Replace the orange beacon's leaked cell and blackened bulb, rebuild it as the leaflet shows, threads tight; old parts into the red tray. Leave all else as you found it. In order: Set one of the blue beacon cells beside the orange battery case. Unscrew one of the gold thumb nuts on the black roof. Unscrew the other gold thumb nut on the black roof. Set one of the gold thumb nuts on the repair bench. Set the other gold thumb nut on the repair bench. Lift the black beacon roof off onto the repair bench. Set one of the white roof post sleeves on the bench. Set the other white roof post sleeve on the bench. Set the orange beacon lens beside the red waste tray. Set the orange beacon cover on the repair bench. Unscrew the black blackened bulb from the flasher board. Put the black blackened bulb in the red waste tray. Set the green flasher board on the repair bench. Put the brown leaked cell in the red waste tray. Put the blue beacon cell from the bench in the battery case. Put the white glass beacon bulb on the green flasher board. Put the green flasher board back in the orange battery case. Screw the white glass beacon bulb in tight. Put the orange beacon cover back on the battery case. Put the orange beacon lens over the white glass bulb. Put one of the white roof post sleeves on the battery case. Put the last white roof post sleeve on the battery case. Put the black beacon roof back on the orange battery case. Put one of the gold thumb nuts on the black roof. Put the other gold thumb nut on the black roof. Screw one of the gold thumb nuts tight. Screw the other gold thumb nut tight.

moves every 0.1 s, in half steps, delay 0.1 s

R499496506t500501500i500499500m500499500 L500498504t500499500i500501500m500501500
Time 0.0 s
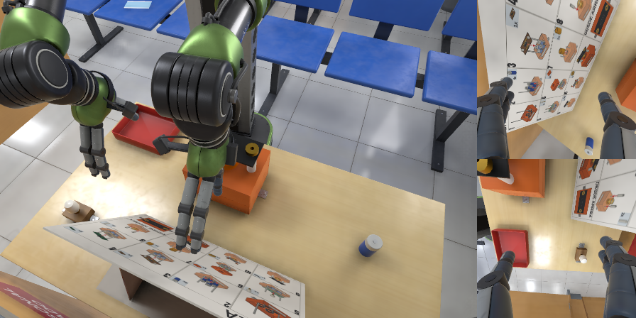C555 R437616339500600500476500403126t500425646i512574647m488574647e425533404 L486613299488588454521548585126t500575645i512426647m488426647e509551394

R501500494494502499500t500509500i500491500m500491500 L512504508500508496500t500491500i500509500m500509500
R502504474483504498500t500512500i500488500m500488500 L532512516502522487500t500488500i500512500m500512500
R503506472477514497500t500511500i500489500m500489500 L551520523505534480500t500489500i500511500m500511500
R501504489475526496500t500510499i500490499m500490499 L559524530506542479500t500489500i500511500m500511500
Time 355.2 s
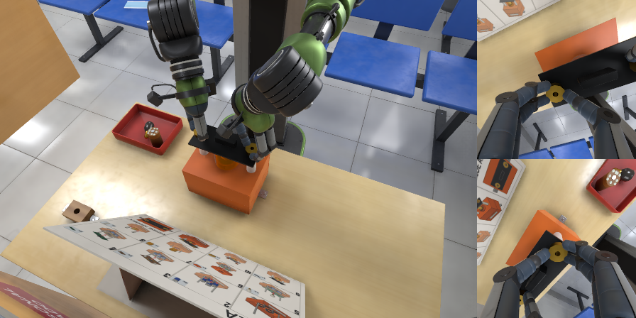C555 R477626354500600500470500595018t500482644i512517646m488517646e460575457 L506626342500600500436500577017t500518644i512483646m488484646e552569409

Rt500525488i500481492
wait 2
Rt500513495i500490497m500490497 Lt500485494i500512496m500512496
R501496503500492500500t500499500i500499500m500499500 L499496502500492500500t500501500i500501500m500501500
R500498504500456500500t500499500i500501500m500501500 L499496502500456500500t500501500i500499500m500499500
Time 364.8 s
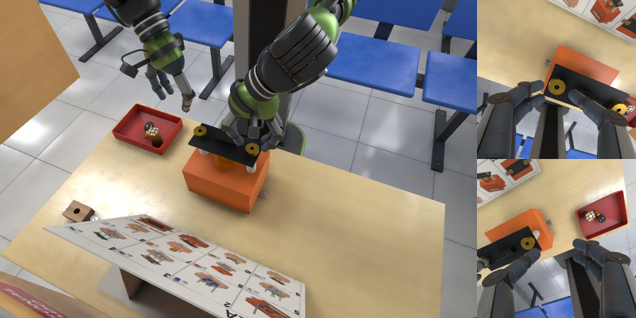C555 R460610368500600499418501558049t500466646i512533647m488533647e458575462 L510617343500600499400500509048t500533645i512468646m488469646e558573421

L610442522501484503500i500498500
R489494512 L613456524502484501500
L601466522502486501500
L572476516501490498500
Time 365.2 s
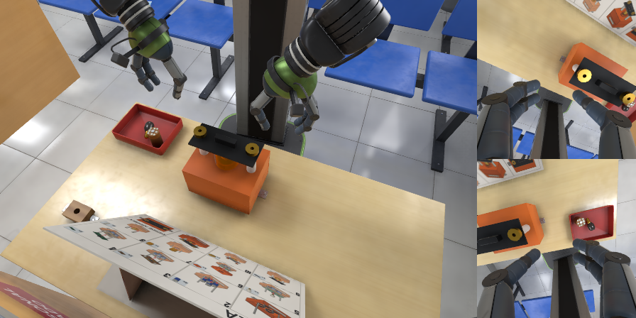C555 R458608371500600499414500551049t500466646i512533647m488533647e458575462 L525610346499600500400499501049t500534645i512467646m488468646e563575428

L542486510
hold
hold
hold
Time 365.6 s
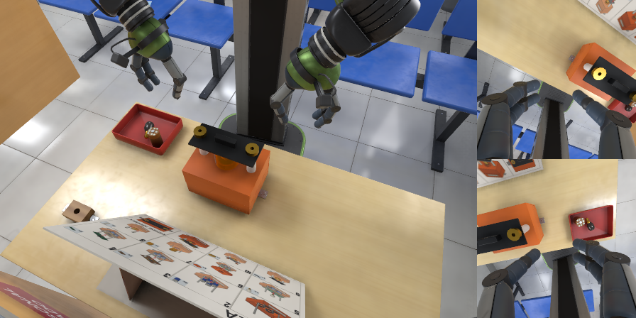C555 R458608371500600500414500551049t500466646i512533647m488533647e458575462 L531609347500600500400500499049t500534645i512467646m488467646e564575430

hold
hold
hold
hold
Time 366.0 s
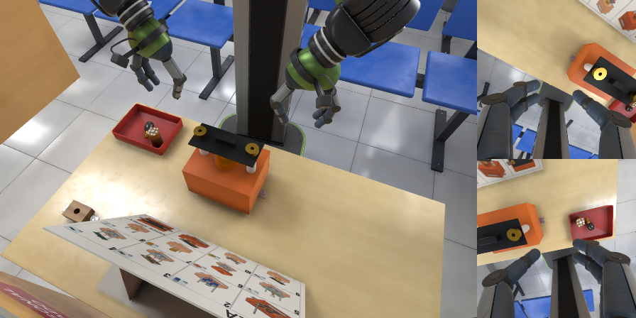C555 R458608371500600500414500551049t500466646i512533647m488533647e458575462 L531609348500600500400500499049t500534645i512467646m488467646e564575430

hold
hold
hold
hold
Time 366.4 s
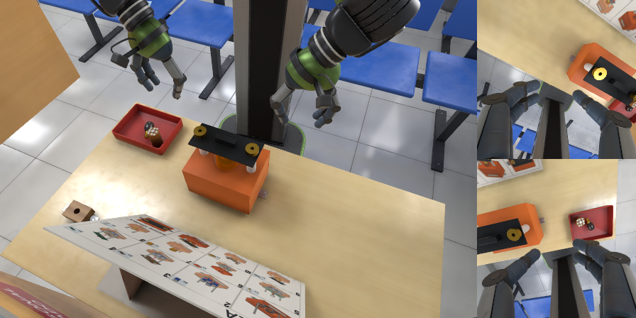C555 R458608371500600500414500551049t500466646i512533647m488533647e458575462 L531609347500600500400500499049t500534645i512467646m488467646e564575430

done
